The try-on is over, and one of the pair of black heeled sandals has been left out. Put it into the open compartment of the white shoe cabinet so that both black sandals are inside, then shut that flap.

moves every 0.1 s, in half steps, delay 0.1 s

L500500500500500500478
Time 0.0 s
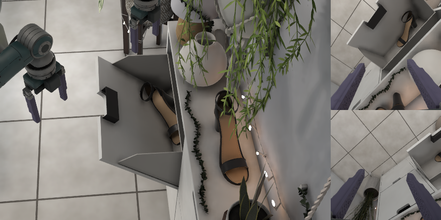C553 R437762447500600500562500578080e397710410 L494773518500600500562500578080e454714557

R500500498 L510490490499494494500
R497500497 L525476476496486482500
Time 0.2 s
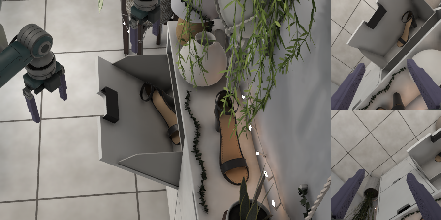C553 R437762447500600500562500578080e396710410 L495772517502600500561499579080e454714557

R494500493 L544462459493478471500
R492500492 L558448446491472461500
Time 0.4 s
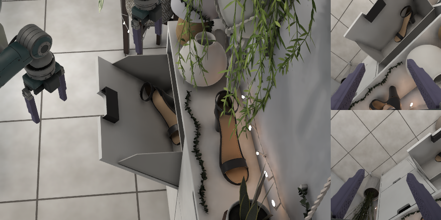C553 R437762446500600500562500578080e396710409 L499768513513599498554495584071e455714556

R491500486 L566438438488468456500
R488500484 L570434437488464454500
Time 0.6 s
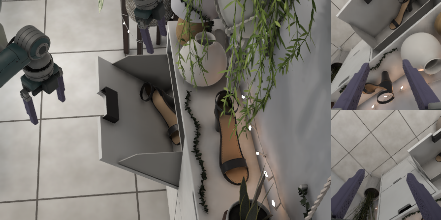C553 R436762445500600500562500578080e395710408 L506762507529596497542490590058e457716552

R486500483e487490480 L568434438490464453500
R484500481e485486477 L569434440490466453500
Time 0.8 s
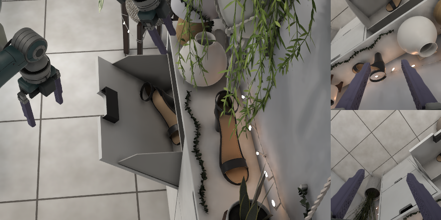C553 R434762443500600500562500579080e393709406 L514754500545589498527488596058e459719546

R483500479e485490479 L569432440490466453500
R485500481 L567430440489464451500
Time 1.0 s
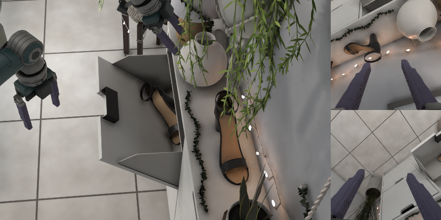C553 R432762441500600500562500578080e392708403 L521747493560580502512488599058e462720538

R488500484 L565432442489464451500
R489500488 L562434447490466455500
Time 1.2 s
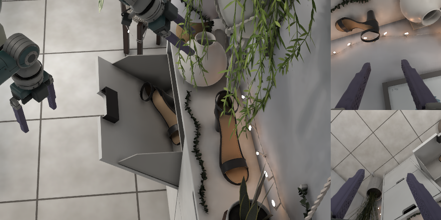C553 R431762439500600500562500578080e390708402 L528739487573568508497492600058e464721528

R492500490 L553440453491472461500
R494500493 L539456465493478469500
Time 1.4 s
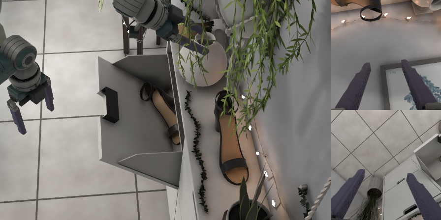C553 R430762438500600500562500578080e389708401 L534732481581557515484497599058e465720519

R497500497 L524474478496488480500
L510490492498496492500
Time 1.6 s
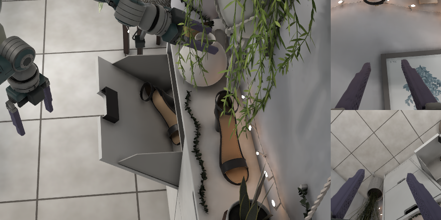C553 R429762437500600500562500578080e389708400 L537729479584551518479500598058e465719515

R500500500
hold
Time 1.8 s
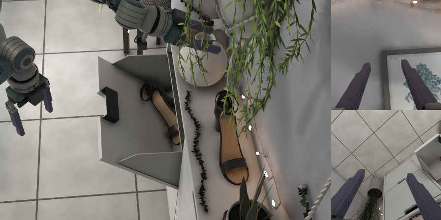C553 R429762437500600500562500578080e389708400 L538729478585550518478501598058e465719514

hold
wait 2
R500504500 L500506500
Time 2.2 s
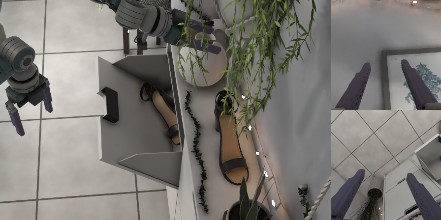C553 R429762437500600500562500578080e389708400 L538729479585550518479500598058e465719514

R500512500e500512500 L500512500e500510502
R500520500e500522500 L500520500e500518502
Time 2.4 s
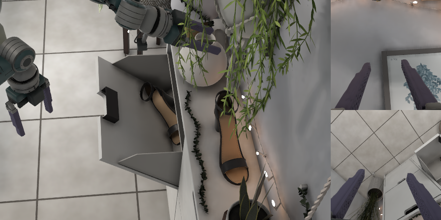C553 R429763437500600500562500578080e389709400 L538730478585550518479500598058e465720515

R500526500e500528500 L500526500e500526500
R500534500e500532500 L500534500e500534500
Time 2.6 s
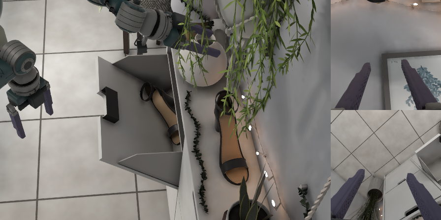C553 R430766437500600500562500578080e389712400 L538733479585550518479500598058e465723515

R500542500e500538500 L498542500e500540500
R500546500e500544500 L500548500e498544502
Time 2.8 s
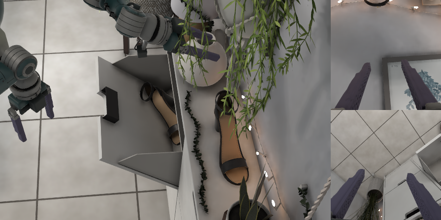C553 R429771437500600500562500578080e389717400 L537738479584550518479500598058e465728515

R500548500e500544500 L500548500e498544500
R500542500e500540500 L500542502e500540500
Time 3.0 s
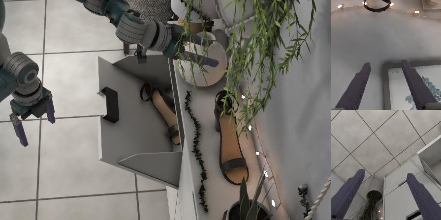C553 R430776437500600500562500578080e389722400 L537743479585550518479500598058e465733515

R500538500e500538500 L500536500e500538500
R500538500e500540500 L500538500e500538500
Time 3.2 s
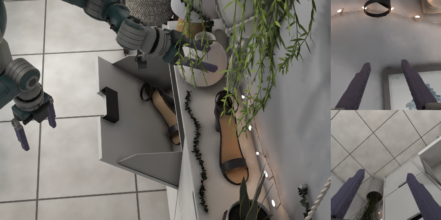C553 R430780437500600500562500578080e389726400 L538747479585550518479500598058e465737515

R500540500e500540500 L500540500e500538500
R500536500e500538500 L500538500e500538500
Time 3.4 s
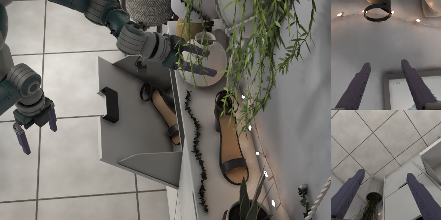C553 R430785437500600500562500578080e389730400 L537752479585550518479500598058e465741515

R500536500e500536500 L500536500e500538500
R498536500e500536500 L500536500e500536500
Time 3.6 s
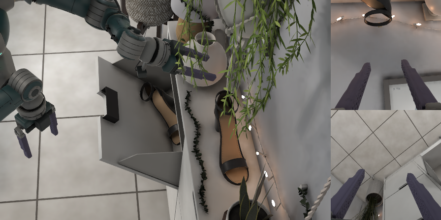C553 R430789437500600500562500578080e389734400 L537756479585550518479500598058e465745515

R500536500e500536500 L500534500e500534500
R500538500e500536500 L500538500e500536500
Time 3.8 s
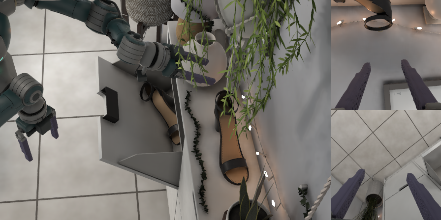C553 R429793437500600500562500578080e389738400 L538760479585550518479500598058e465749515

R500534500e500536500 L500536500e500536500
R500532500e500534500 L500534500e500536500
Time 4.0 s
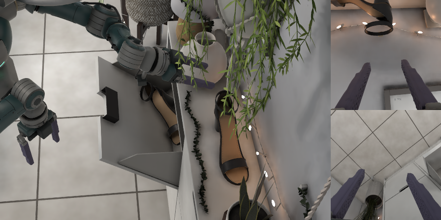C553 R429797437500600500562500578080e389742400 L537764479585550518479500598058e465753515

R500536500e500536500 L500534500e500536500
R500540500e500538500 L500538500e500538500
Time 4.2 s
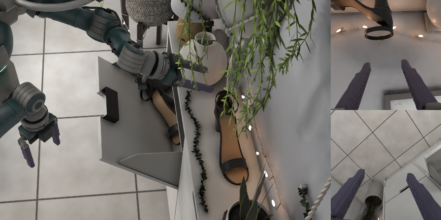C553 R429801437500600500562500578080e389746400 L538768479585550518479500598058e465757515

R500538500e500538500 L500538500e500538500
R500538500e500538500 L500538500e500538500
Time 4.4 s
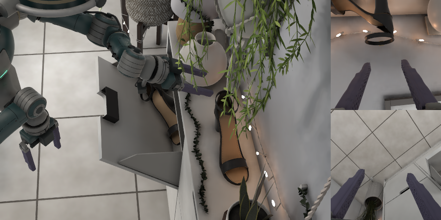C553 R429805437500600500562500578080e389750400 L538772479585550518479500598058e465761515

R500538500e500538500 L500538500e500538500
R500536500e500536500 L500538500e500536500
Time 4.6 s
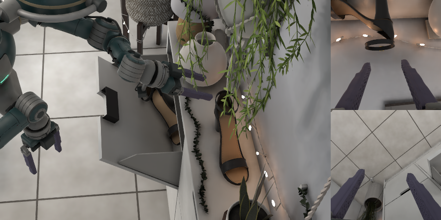C553 R429809437500600500562500578080e389755400 L538776479585550518479500598058e465766515

R500534500e500534500 L500534500e500534500
R500534500e500534500 L500534500e500534500
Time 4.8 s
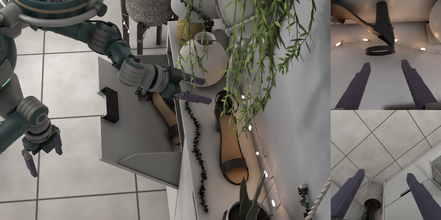C553 R430813437500600500562500578080e389759400 L538780479584550518479500598058e465769515

R500534500e500534500 L500534500e500534500
R500536500e500536500 L500536500e500536500
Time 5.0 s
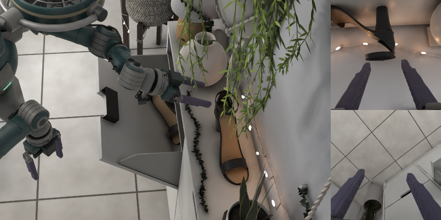C553 R430817437500600500562500578080e389762400 L538784479585550518479500598058e465773515

R500534500e500536500 L500534500e502536500
R500538500e500540500 L500538500e502540500
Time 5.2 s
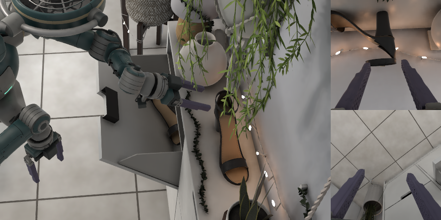C553 R429821437500600500562500578080e389766400 L538788479585550518479500598058e465777515

R500542500e500544500 L500542500e500544500
R500542500e500542500 L500544500e500542500
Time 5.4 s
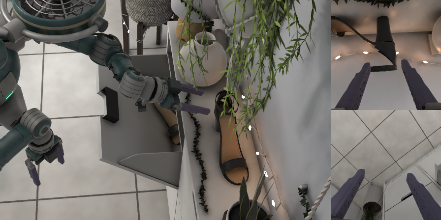C553 R429825437500600500562500578080e389771400 L538793479585550518479500598058e465782515

R500542500e500542500 L500544500e500542500
R500542500e500542500 L500540500e500542500
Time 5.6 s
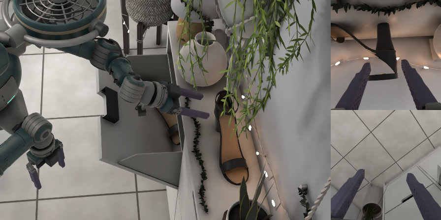C553 R430830437500600500562500578080e389776400 L538797479585550518479500598058e465787515

R500544500e500542500 L500542500e500544500
R500540500e500542500 L500540500e500542500
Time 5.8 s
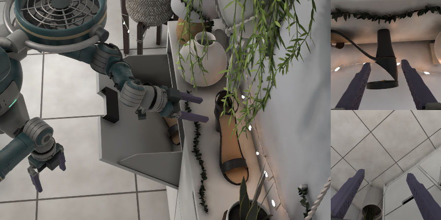C553 R429835437500600500562500579080e389780400 L538802479585550518479500598058e465791515

R500534500e500538500 L500536500e500538500
R500526500e500532500 L500526500e502532498
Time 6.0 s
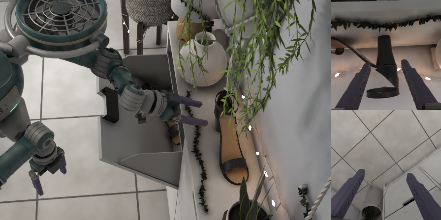C553 R429839437500600500562500578080e389785400 L538806479585550518479500598058e465796515

R500520500e500522500 L500520500e502524498
R500512500e502512502 L500512500
